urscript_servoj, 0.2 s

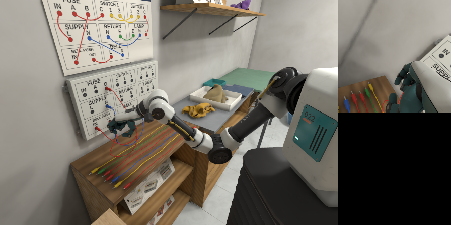R joints 30 7 107 5 -78 4, 605 -270 999, 34 0 -94, 94 -4 34, 9, tips 18 30 106, 18 64 107, 6 43 74, -10 40 66, -21 39 59. Torso joints 339. Base. Camera 423 307 1404, -4 -88 -47, -100 4 0
servoj([0.5319, 0.1265, 1.8591, 0.0825, -1.3551, 0.0761])
rq_move(230)
set_thumb([0.018, 0.030, 0.106])
set_index([0.018, 0.064, 0.107])
set_middle([0.006, 0.043, 0.074])
set_ring([-0.010, 0.040, 0.066])
set_little([-0.021, 0.039, 0.059])
set_torso([0.339])
set_base([0.000, 0.000, 0.0000])

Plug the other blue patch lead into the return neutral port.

servoj([0.5076, 0.1223, 1.8455, 0.0651, -1.3399, 0.2221])
set_ring([-0.010, 0.040, 0.065])
